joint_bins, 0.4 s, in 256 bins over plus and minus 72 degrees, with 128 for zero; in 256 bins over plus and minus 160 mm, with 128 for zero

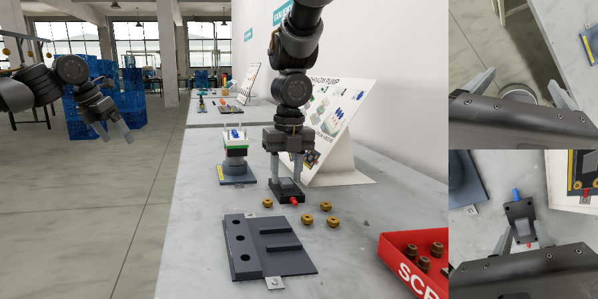R joints 74 26 -117 65 -53 0 93, 564 -299 42, 0 0 -100, 64 -77 0, 44. L joints -6 2 -16 121 0 -90 16, 426 157 111, 40 -11 -91, -3 -99 11, 110. Torso joints 913. Base. Camera -7 -512 298, 79 54 -29, 56 -83 -2

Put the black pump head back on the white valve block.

127 127 128 126 129 128 127 102 128 128 128 128 128 128 128 255 128 128 128 128
